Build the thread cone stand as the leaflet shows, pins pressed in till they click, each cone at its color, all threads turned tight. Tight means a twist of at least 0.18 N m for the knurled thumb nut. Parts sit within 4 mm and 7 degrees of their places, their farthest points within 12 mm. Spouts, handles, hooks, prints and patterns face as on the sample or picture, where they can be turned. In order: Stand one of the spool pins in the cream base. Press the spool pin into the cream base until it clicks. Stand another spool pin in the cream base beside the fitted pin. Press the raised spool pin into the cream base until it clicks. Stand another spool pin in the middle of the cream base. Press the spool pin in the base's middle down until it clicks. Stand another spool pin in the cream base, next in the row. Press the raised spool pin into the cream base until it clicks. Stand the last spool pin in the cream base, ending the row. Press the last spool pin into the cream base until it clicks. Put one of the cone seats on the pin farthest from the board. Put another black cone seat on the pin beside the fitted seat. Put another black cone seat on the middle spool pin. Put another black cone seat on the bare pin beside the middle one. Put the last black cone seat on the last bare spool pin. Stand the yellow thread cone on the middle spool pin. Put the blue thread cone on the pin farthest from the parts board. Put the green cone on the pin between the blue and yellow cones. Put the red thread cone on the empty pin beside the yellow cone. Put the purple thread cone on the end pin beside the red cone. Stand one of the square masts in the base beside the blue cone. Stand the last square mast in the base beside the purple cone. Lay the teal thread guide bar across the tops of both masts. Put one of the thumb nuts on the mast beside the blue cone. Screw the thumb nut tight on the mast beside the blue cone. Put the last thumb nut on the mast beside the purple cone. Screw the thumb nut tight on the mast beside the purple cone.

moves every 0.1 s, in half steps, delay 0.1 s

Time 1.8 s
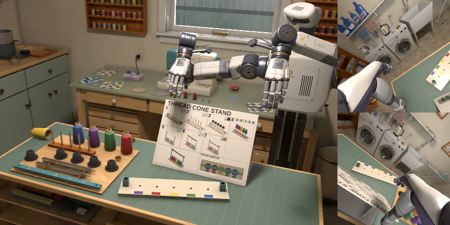C524 R517627600501600500465500406096t515488623i521606624m504606625r487607622l472604602e525632685 L590605527500600500535500594096t515512623i521394624m504394625r487393622l472396602e678581540

hold
R500496500 L500498500
R500490500e500490500 L500490500e500490500
R500480500e500480500 L500478500e500478500
R500468500e502468501 L500468500e500466500
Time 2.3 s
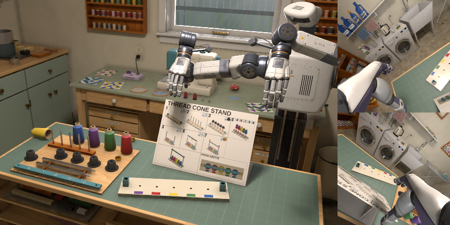C524 R517625600501600500465500406096t515488623i521606624m504606625r487607622l472604602e525631685 L589604526500600500535500594096t515512623i521394624m504394625r487393622l472396602e678581540

R500460500e500460500 L502460501e500460500
R500452500e498454499 L502452501e499456502
R500450500e497454498 L500450500e498456503
R500454500e498458499 L498454499e499458502
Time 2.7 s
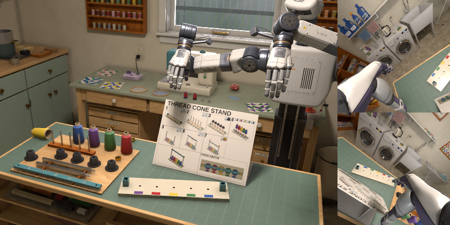C524 R517616600501600500465500406096t515488623i521606624m504606625r487607622l472604602e525623684 L590594527500600500535500594096t515512623i521394624m504394625r487393622l472396602e678572540

R500460500e500460500 L500460500e500460500
R500464500e502462501 L500464500e501462498
R500458500e500458500 L500460500e500460500
R500458500e500458500 L500458500e500458500
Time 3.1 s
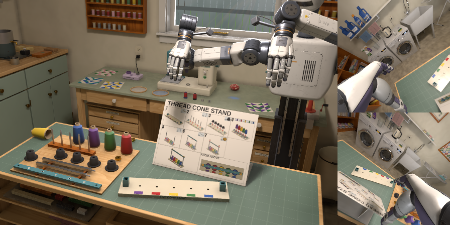C524 R517607600501600500465500406096t515488623i521606624m504606625r487607622l472604602e525613684 L590585527500600500535500594096t515512623i521394624m504394625r487393622l472396602e678563540

R500458500e500458500 L500456500e500458500
R500462500e502460501 L500460500e500460500
R500458500e500458500 L500460500e500458500
R500460500e500460500 L500462500e500460500
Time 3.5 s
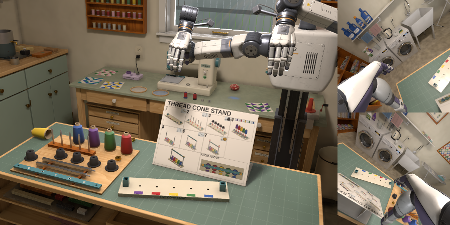C524 R517597600501600500465500406096t515488623i521606624m504606625r487607622l472604602e525604684 L590576527500600500535500594096t515512623i521394624m504394625r487393622l472396602e677554540

R500460500e500460500 L500460500e500460500
R500460500e500460500 L500458500e500460500
R500462500e500462500 L500460500e500460500
R500464500e500464500 L500464500e500462500
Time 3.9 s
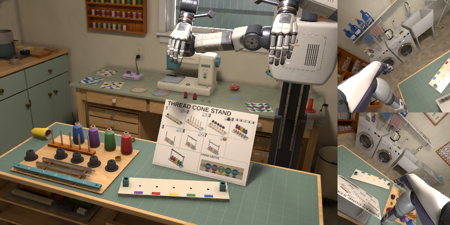C524 R517589600501600500465500406096t515488623i521606624m504606625r487607622l472604602e525595684 L590567527500600500535500594096t515512623i521394624m504394625r487393622l472396602e677545540

R500462500e500462500 L500464500e500462500
R500460500e500462500 L500462500e500462500
R500462500e500462500 L500462500e500462500
R500464500e500464500 L500462500e500462500
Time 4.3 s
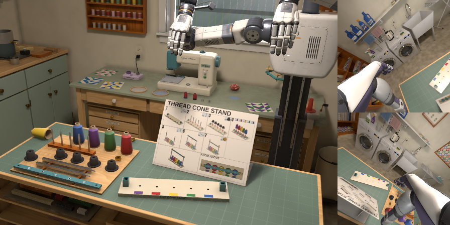C524 R517580600501600500465500406096t515488623i521606624m504606625r487607622l472604602e525587684 L590559527500600500535500594096t515512623i521394624m504394625r487393622l472396602e678537540

R500464500e500462500 L500462500e500462500
R500466500e502466501 L500466500e501464498
R500474500e505470503 L500476500e500468496
R500486500 L500488500
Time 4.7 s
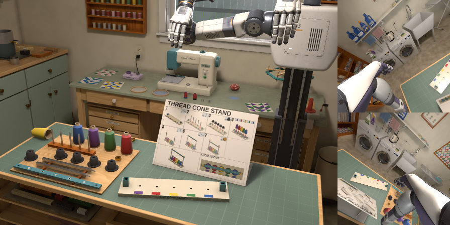C524 R517573600501600500465500406096t515488623i521606624m504606625r487607622l472604602e525579684 L590551527500600500535500594096t515512623i521394624m504394625r487393622l472396602e678529540

hold
hold
hold
hold
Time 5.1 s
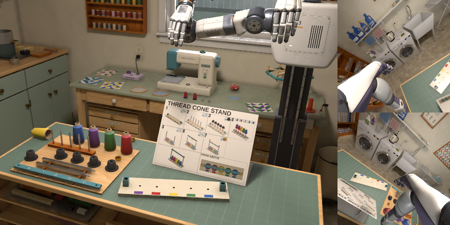C524 R517572600501600500465500406096t515488623i521606624m504606625r487607622l472604602e525577685 L590551526500600500535500594096t515512623i521394624m504394625r487393622l472396602e678527539

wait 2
R498502499500502500500
R492508495498506499500
R485514490498508496500e502512494
R478520486499512494500e499518490
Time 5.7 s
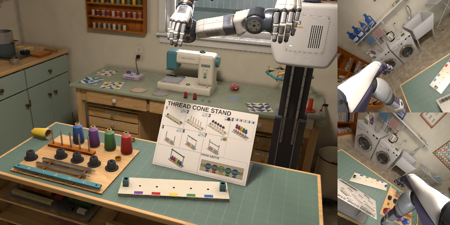C524 R517573599501600500463500407096t515488623i521606624m504606625r487607622l472604602e525578685 L590551527500600500535500594096t515512623i521394624m504394625r487393622l472396602e678527539

R473524483496516495500e501524484
R469530478496518495500e501528479
R469536470497520493500e501528477
R468542465497522493500e500528471
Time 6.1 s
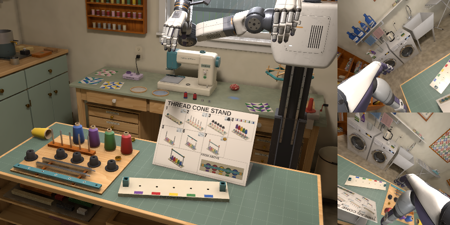C524 R511578596505600497453500411096t515488623i521606624m504606625r487607622l472604602e525582681 L590551527500600500535500594096t515512623i521394624m504394625r487393622l472396602e678527539

R468546458496522495500e500532467
R471546450498522496500e500532460
R475548443498520496500e500530452
R481546438498518499500e499528450
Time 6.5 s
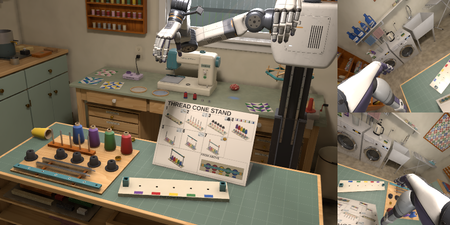C524 R505587587509599494440501420096t515488623i521606624m504606625r487607622l472604602e525589674 L590551527500600500535500594096t515512623i521394624m504394625r487393622l472396602e678527540

R487544432499518502500e500526445
R493536426497516505500e500522441
R497530424497514508500e501516439
R501526425499512509500e500510441
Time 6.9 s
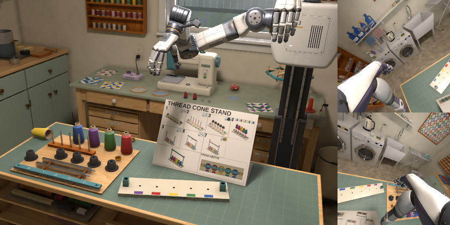C524 R501597572507599492430500429096t515488623i521606624m504606625r487607622l472604602e525594662 L589551527500600500535500594096t515512623i521394624m504394625r487393622l472396602e678527540

R506518428498510511500e499504442
R508512429497508512500e501502443
R509504434497506512500e500496448
R509500442497504512500e502492453
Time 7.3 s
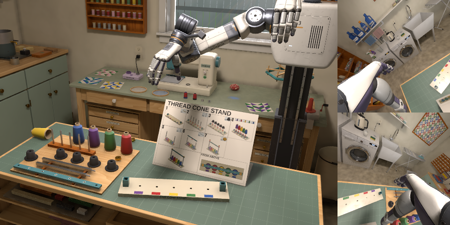C524 R501601556499600491425493434096t515488623i521606624m504606625r487607622l472604602e525595649 L590551527500600500535500594096t515512623i521394624m504394625r487393622l472396602e678527540

R510496452497504512500e501492462
R509494461497502512500e502492468
R506494468498502511500e502496475
R504496479e499492483
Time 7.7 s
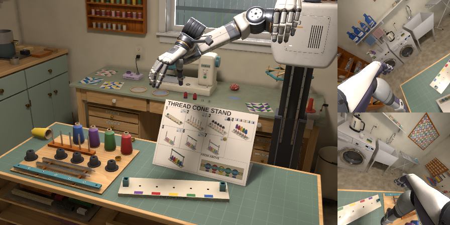C524 R503600545490599490424486437096t515488623i521606624m504606625r487607622l472604602e525593640 L590551526500600500535500594096t515512623i521394624m504394625r487393622l472396602e678527539

R502498489499500502500e500498493
R499498497499500502500
hold
hold
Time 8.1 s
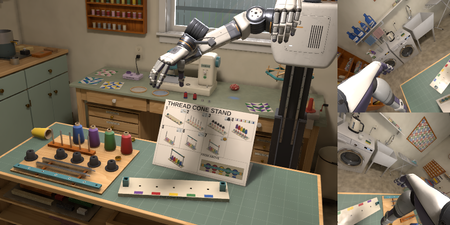C524 R503600542487598489424483437096t515488623i521606624m504606625r487607622l472604602e525593638 L590551526500600500535500594096t515512623i521394624m504394625r487393622l472396602e678527539

hold
Rm500497500
Ri498500500m500480498r500487501l500497502
Ri496500500m500453483r500460494l502476507
Ri495500500m502445459r502440468l506444494
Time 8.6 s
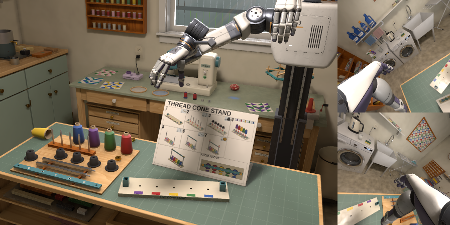C524 R503600542487598489424483437095t515488623i520606624m504591624r487597623l472602604e525593638 L590551527500600500535500594096t515512623i521394624m504394625r487393622l472396602e678527539

Rm503463455r503451451l507441464
Ri498500500m502487469r502478455l504465454
Rr501496477l501493469
Rl500501487
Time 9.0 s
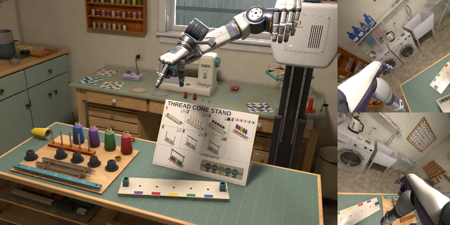C524 R503600542487598489424483437071t515488623i516605624m506544576r490539571l478538568e525593638 L590551527500600500535500594096t515512623i521394624m504394625r487393622l472396602e678527539

Rr500500498
B500498501
Rr500501499 B500492505
B500484509
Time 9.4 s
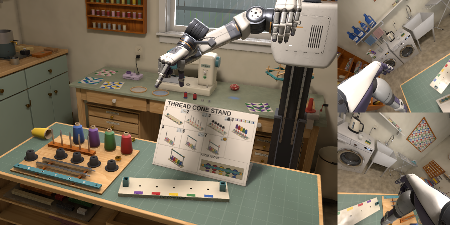C524 R503600542486598489424483437072t515488623i515606624m506544575r490540567l479539560e525593638 L590551526500600500534500594096t515512623i521394624m504394625r487393622l472396602e678527540

B500476513
B500469517
B499462521
B498456524
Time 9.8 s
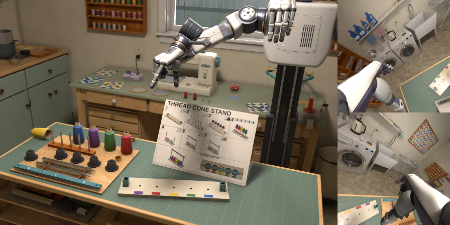C524 R498600538487598488427483434072t515488623i515606624m506544575r490540566l479539560e516593636 L585551527500600500530500595096t515512623i521394624m504394625r487393622l472396602e673527544

B497450527
B496446529
B494442532
B492438534
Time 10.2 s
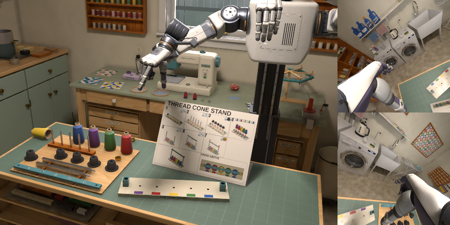C524 R487600534488598487433483428072t515488623i515606624m506544575r490540566l479539560e498593632 L574551530500600500522500598096t515512623i521394624m504394625r487393622l472396602e661527553

B491434536
B488431538
R497502501 B486431538
B484432538
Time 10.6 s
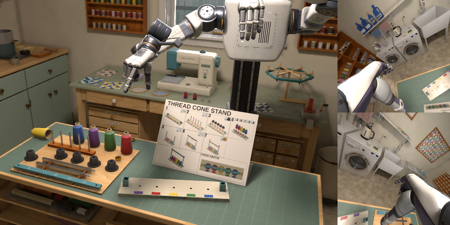C524 R474600529490598486442483421072t515488623i515606624m506544575r490540566l479539560e475593628 L561551535500600500511500599096t515512623i521394624m504394625r487393622l472396602e646527567

B482432538
B481434537
B479437536
B478441534
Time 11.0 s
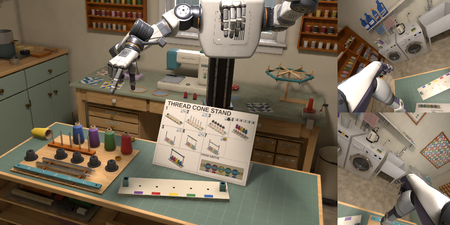C524 R462600526491598485451483414072t515488623i515606624m506544575r490540566l479539560e451593624 L548551542500600500499500600096t515512623i521394624m504394625r487393622l472396602e628527584

B478445532
B479451530
B480456527
B481460524
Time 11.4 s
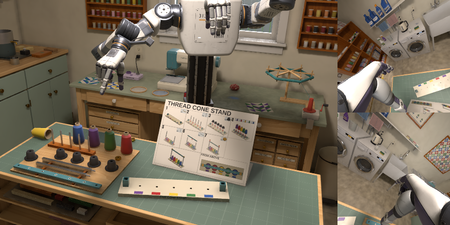C524 R453600526493598484460483410072t515488623i515606624m506544575r490540566l479539560e433593621 L537551550500600500490500599096t515512623i521394624m504394625r487393622l472396602e613527599

B484467520
B486473517
B489480513
B492486509
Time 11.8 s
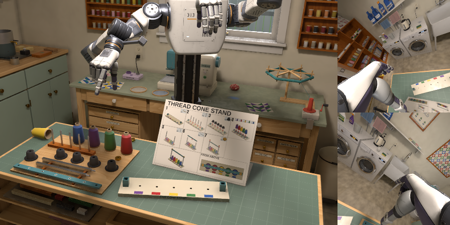C524 R449600525494598484465483408072t515488623i515606624m506544575r490540566l479539560e422593620 L531551555500600500484500599096t515512623i521394624m504394625r487393622l472396602e603527609

B496493505
hold
hold
hold
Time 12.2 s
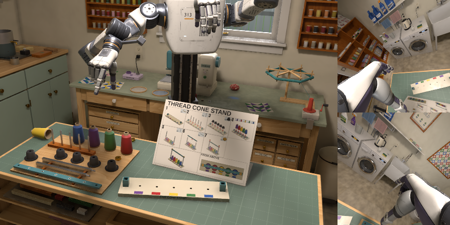C524 R449600526494598484466483407072t515488623i515606624m506544575r490540566l479539560e419593619 L531551556500600500482500598096t515512623i521394624m504394625r487393622l472396602e600527611

hold
hold
hold
hold
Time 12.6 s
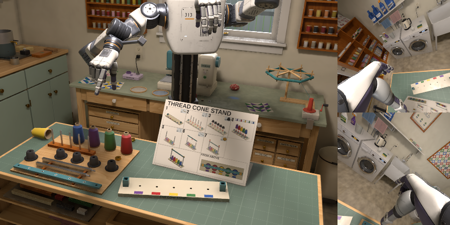C524 R449600525494598484466483407072t515488623i515606624m506544575r490540566l479539560e419593619 L531551556500600500482500598096t515512623i521394624m504394625r487393622l472396602e600527611

hold
hold
R498492506500506500500t500511502i500489502
R491484518501514498500
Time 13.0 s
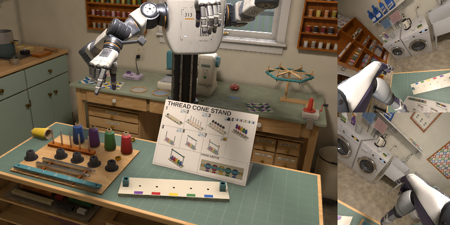C524 R449600525494598484466483408071t515488623i515605624m506544575r490540566l479539560e419593619 L531551556500600500482500598096t515512623i521394624m504394625r487393622l472396602e600527611

R478488541501522498500t500512500i500487499
R465500561501528498500t500509496i500489492
R460516576504532498500t500509492i500488486
R454528585505534496500t501512484i501489485
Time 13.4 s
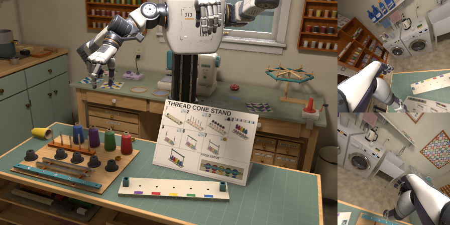C524 R443598535493599485450484415045t515505623i515585620m506544575r490540566l479539560e416592623 L531551556500600500482500598096t515512623i521394624m504394625r487393622l472396602e600527611

R453540587502534497500t500510486i501490490
R454548585504532498500t500511490i501490496
R456552583504530498500t501511496i501490499e458484573
R458556580504528498500t502511499i501495500
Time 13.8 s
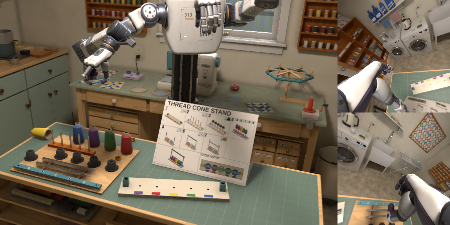C524 R434607554492599489430487430023t516519607i517571608m506544575r490540566l479539560e408592636 L531551556500600500482500598096t515512623i521394624m504394625r487393622l472396602e600527611

R459560578504528498500t501509500i500495500
R460566576504528498500t499497500i500497499m500500499r500500499l500500499
R463570571504526498500t500503498i502490496m500500497r500500497l501501498
R464574570504526498500t501500500i500499500m499500500r500499500l501500500
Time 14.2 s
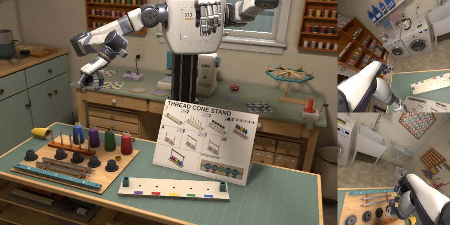C524 R425621571492599492417489445013t517526607i518565607m506544574r490540566l478539560e401590652 L531551556500600500482500598096t515512623i521394624m504394625r487393622l472396602e600527611

R465578565504526498500t501502500m500500501r500500501
R467582562503524499500t500501500i500500501
R469586556501522498500t500508497i501492497m500500498r500501498l500501498e512530563
R471588553501520498500t500502499i500498499m500500501r499500500l500500499e515526555
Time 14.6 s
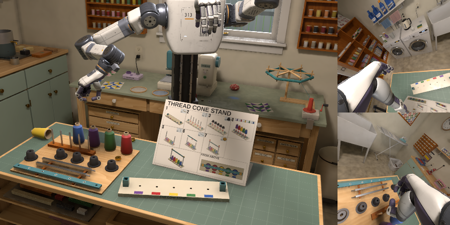C524 R418638585493600495408491461009t518529606i518562607m506544574r490540566l479539560e402597667 L531551556500600500482500598096t515512623i521394624m504394625r487393622l472396602e600527611

R475592546503518499500t500499501i499504501m500500501r500500501l500500501e518528545
R478598541503518499500t500497502l500500501e521530537
R483602534501516498500e525532528
R486598525501514498500e526534519
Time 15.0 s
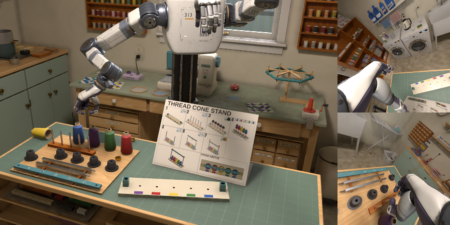C524 R413658595493600498404493474009t518530606i518564607m506544574r490540566l479539560e406603678 L531551556500600500482500598096t515512623i521394624m504394625r487393622l472396602e600527611

R491588518500512500500e525532509
R495574511500508500500
R497554505500504500500
R499538502
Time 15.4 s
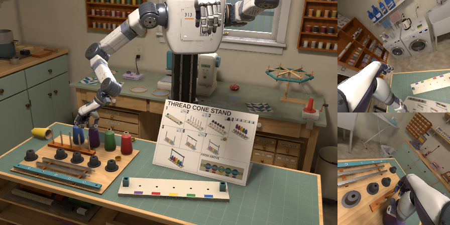C524 R411676599494600499402494482009t518530606i518564607m506544574r490540566l479539560e411610681 L531551556500600500482500598096t515512623i521394624m504394625r487393622l472396602e600527611

R500526500500502500500
R500520500
R500512500
hold
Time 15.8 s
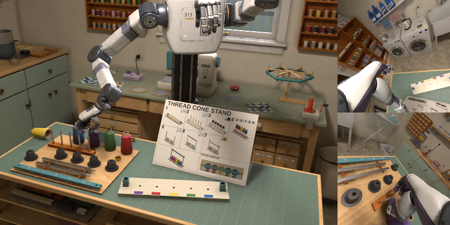C524 R411682599494600499402494483009t518530606i518564607m506544574r490540566l479539560e414613680 L531551556500600500482500598096t515512623i521394624m504394625r487393622l472396602e600527611

hold
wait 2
R500514500
R500528500t500505500i501496500
R500534500
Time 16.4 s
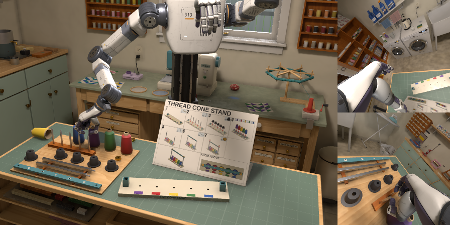C524 R411683599494600499402494483009t518530606i518564607m506544574r490540566l479539560e414613680 L531551556500600500482500598096t515512623i521394624m504394625r487393622l472396602e600527611

R500530500i501495500e506508494
R500520500i500496500
Rt500501500i500496500
Rt500502500i500495500
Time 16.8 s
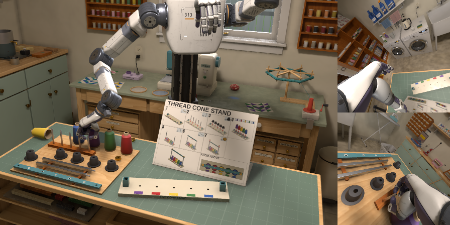C524 R411689599494600499402494483001t518535606i519559608m506544574r490540566l479539560e416615680 L531551556500600500482500598096t515512623i521394624m504394625r487393622l472396602e600527611

Rt500502500i500495500
Rt500499500i500500499
Rt500501498i500499498m500500499r500500498l500500499
Rt501503497i501498498m500500497r500500497l500500497
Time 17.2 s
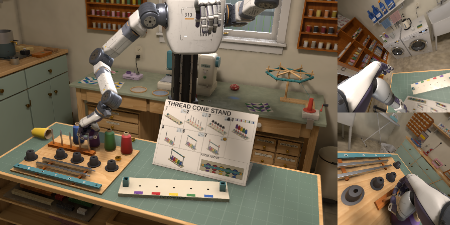C524 R411689599494600499402494483000t518535607i519556608m506544574r490540566l479539560e416616680 L531551556500600500482500598096t515512623i521394624m504394625r487393622l472396602e600527611

Ri501496499r500500497l501500497
Rt500503499m500500497r500500497
Rm500500497r500500497l501501498
R500496500m500500497r500500497l500500498
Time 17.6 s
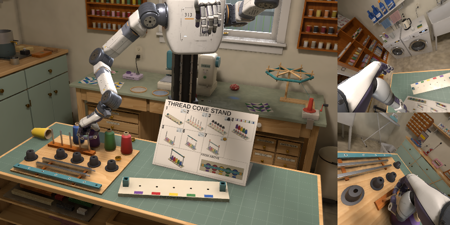C524 R411689599494600499402494483000t518536605i519555607m506544571r490540563l479539557e416616680 L531551556500600500482500598096t515512623i521394624m504394625r487393622l472396602e600527611

R500482500t500504499m500500497r500500497l500500498
R501464498m500500497l500500498
R508446491500490500500
R521438483500480500500i500496498m500501498r499501499l500501499
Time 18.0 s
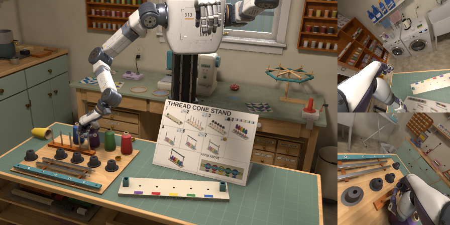C524 R411685599494600499402494483000t517536606i519555608m506544567r490540559l479540554e415614680 L531551556500600500482500598096t515512623i521394624m504394625r487393622l472396602e600527611

R540440464500472500500e476474478
R556448446500466500500
R567458436500464500500t501504498m500500499r500501499l500501499
R574466434501464498500
